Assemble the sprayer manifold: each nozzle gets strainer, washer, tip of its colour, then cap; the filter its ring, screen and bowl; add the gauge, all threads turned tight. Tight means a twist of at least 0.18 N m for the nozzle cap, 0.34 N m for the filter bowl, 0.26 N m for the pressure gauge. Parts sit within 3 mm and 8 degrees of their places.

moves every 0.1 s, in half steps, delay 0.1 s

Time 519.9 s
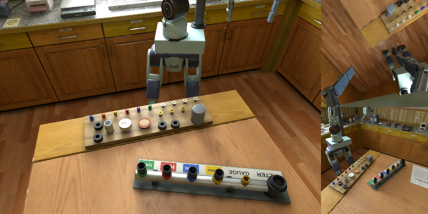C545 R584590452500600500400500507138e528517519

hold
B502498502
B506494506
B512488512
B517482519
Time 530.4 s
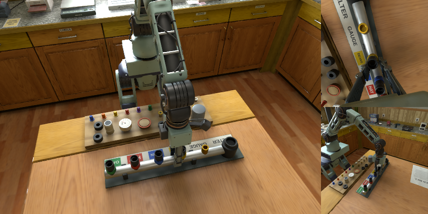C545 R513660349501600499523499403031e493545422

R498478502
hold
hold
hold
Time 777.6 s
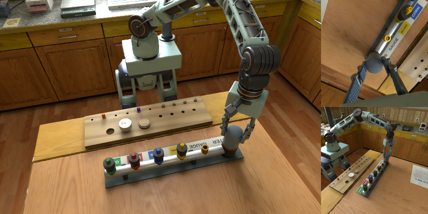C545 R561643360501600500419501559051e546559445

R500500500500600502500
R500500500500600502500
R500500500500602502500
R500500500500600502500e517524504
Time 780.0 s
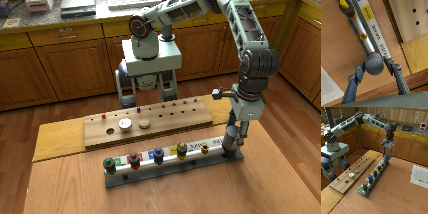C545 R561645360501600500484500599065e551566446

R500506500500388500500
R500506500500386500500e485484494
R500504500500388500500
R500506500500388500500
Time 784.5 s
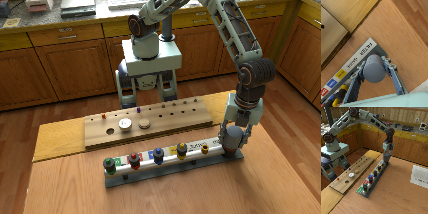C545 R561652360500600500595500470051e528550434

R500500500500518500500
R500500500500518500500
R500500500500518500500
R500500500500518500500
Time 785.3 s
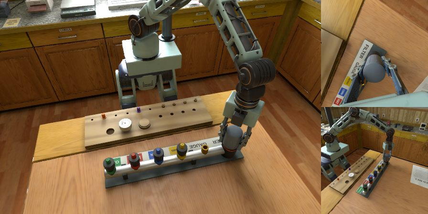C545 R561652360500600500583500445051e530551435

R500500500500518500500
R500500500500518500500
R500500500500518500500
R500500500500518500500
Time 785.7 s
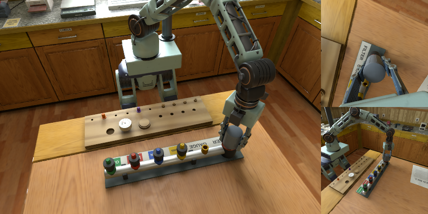C545 R561652360500600500575500434051e531551436

R500500500500518500500
R500500500500518500500
R500500500500518500500
R500500500500518500500
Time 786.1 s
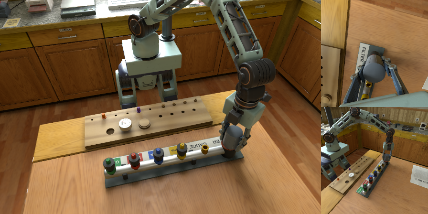C545 R561652360500600500565500424051e532551436

R500500500500518500500
R500500500500518500500
R500500500500520500500
R500500500500520500500
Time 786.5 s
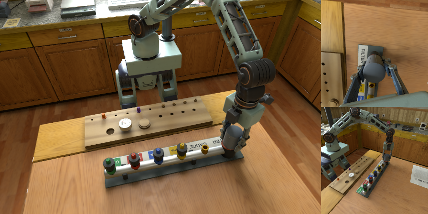C545 R561652360500600500554500416051e532551437

R500500500500518500500
R500500500500518500500
R500500500500518500500
R500500500500518500500
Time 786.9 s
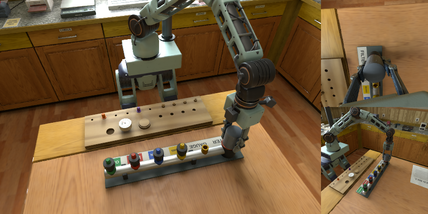C545 R561652360501600500542500409051e533552437

R500500500500518500500e511506506
R500500500500518500500
R500500500498518500500
R500500500500518500500
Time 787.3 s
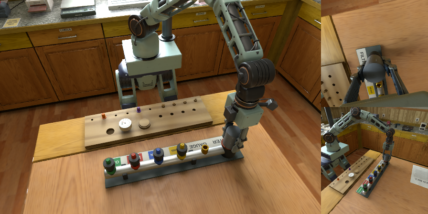C545 R561652360501600500529500404051e535553438

R500500500500518500500
R500500500500518500500
R500500500500518500500
R500500500500518500500
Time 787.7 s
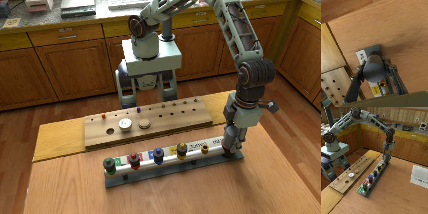C545 R561652360501600500515500401051e536553438

R500500500500518500500
R500500500500518500500
R500500500500518502500
R500500500500518502500
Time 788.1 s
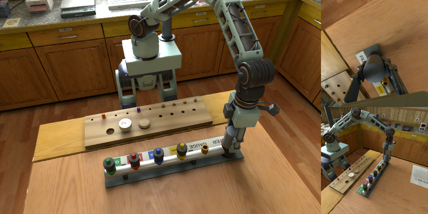C545 R561652360501600500502500400051e536553439

R500500500500518500500
R500500500500520500500
R500500500500520500500
R500500500500518500500
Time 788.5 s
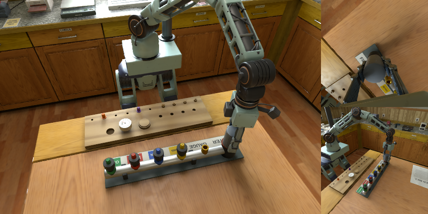C545 R561652360500600500487500401051e537554439

R500500500500518500500
R500500500500518500500
R500500500500518500500
R500500500500520500500
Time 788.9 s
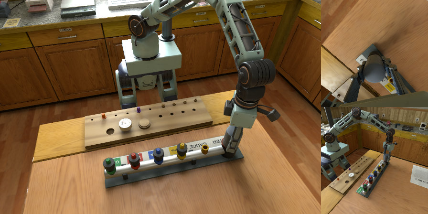C545 R561652360500600500474500403051e538554439

R500500500500520500500
R500500500500518500500
R500500500500518500500e509506507
R500500500498518500500
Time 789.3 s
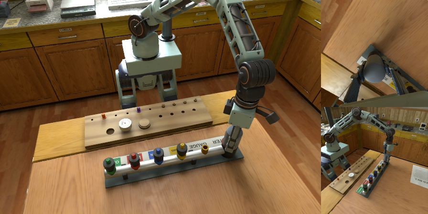C545 R561652360500600500461501408051e538555440

R500500500498518500500
R500500500500518500500
R500500500500518500500
R500500500500520500500
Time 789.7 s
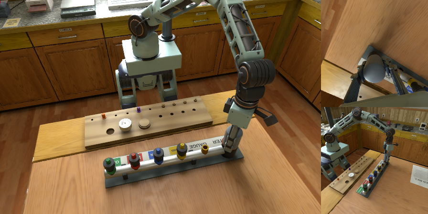C545 R561652360500600500449501414051e540556440

R500500500500518500500
R500500500500518500500
R500500500498520500500
R500500500498520500500
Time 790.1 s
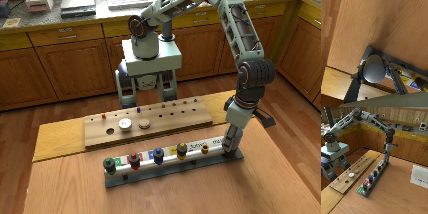C545 R561652360501600500437501422051e540556441

R500500500500518500500
R500500500500518500500
R500500500500518502500
R500500500500520502500
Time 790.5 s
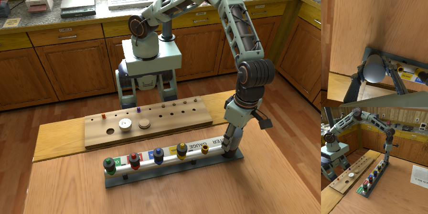C545 R561652360501600500427501432051e541557441

R500500500498520500500
R500500500498518500500
R500500500500518500500
R500500500500518500500
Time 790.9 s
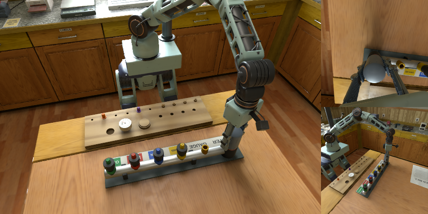C545 R561652360501600500418501442051e542557441

hold
R500500500500504500500
hold
hold
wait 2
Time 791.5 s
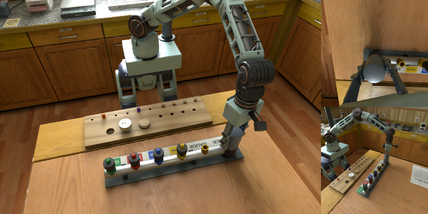C545 R561652360501600500415501448051e542557442

hold
R500500498500508500500e509506503
R500500498500516500500
R500500500500518500500
R500500500500520500500
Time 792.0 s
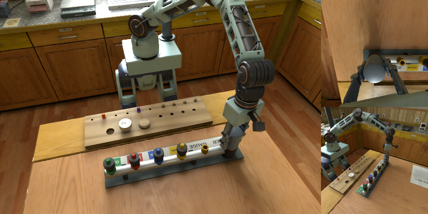C545 R561652360501600500411501454051e543558442

R500500500500520500500
R500500498500520500500
R500500498500518500500
R500500498500518500500
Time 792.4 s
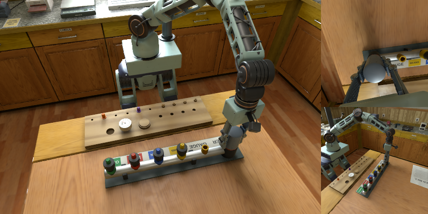C545 R561652360501600500406501467051e544559442

R500500500500520500500
R500500500500520500500
R500500498500520500500
R500500498500520500500
